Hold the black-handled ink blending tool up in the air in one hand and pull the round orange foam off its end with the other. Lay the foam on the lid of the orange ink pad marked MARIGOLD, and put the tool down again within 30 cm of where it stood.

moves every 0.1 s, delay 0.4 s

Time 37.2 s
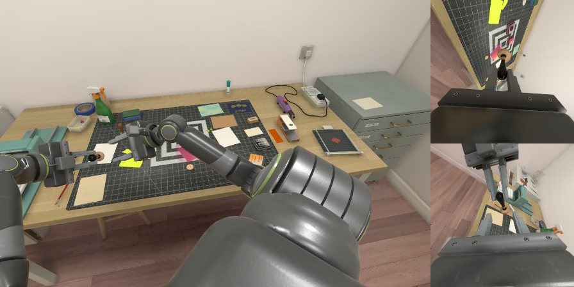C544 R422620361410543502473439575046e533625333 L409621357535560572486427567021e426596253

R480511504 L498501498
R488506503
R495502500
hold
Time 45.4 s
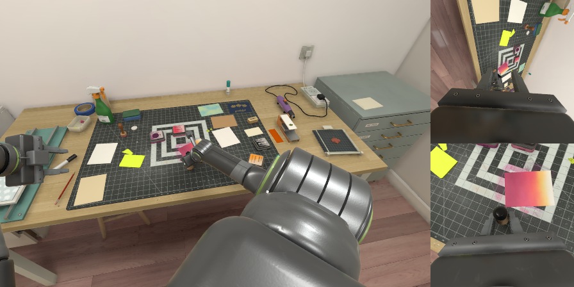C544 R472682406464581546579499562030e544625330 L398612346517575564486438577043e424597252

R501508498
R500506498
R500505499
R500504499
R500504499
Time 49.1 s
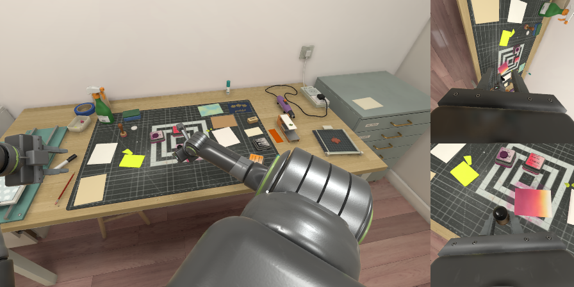C544 R463666402458577548570494571030e546624331 L398612346517575564486438577043e424597252

R464483480511485501500
R464482479511485501500
R464482478510485501500
R464483478510485501500
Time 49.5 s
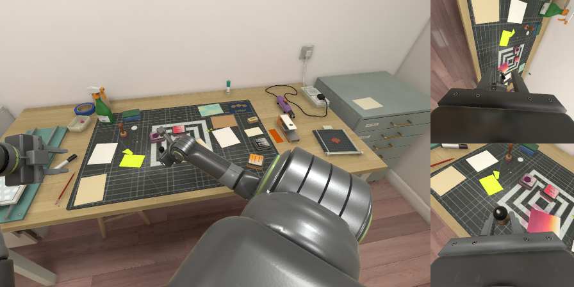C544 R447658393445568548552482584030e539629327 L398612346517575564486438577043e424597252

R464483479511484501500
R464483479511484501500
R465483478510485501500
R465483478510485501500 L501499499
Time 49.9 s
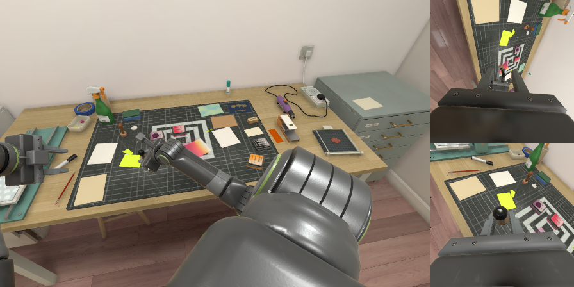C544 R430651384433560544532469590030e530632323 L398612346517575564486438577043e424597252

R465483478511485501500 L501501500
R465483478510485500500 L502504502
R468485479509486500500 L503508506
R473487482508488501500 L504511509
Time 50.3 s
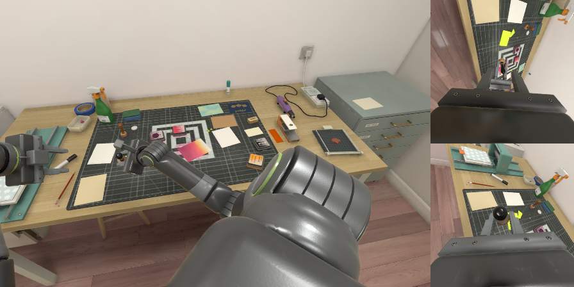C544 R414644375423552536511454588030e519633319 L398612346517575564486438577043e424597252

R481490487506491501500 L504513509
R489493491504494500500 L504512509
R495496495502497500500 L503508506
L502505503
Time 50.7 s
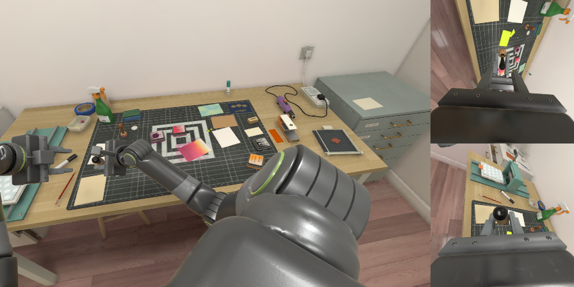C544 R399637367416547526492442581030e508632317 L399615349517575564486438577043e425596253

hold
hold
hold
hold
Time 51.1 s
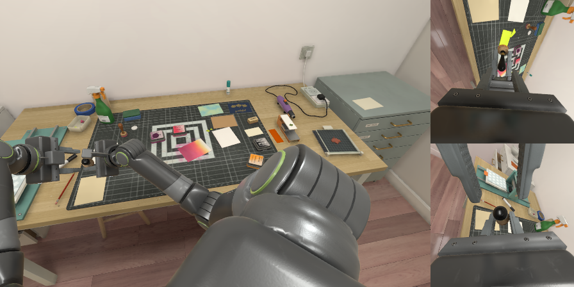C544 R395635364413545522486438577030e504631317 L400620353517575564486438577043e426594254

L502504502
L503509506
L504510507
L504510506
L503509505
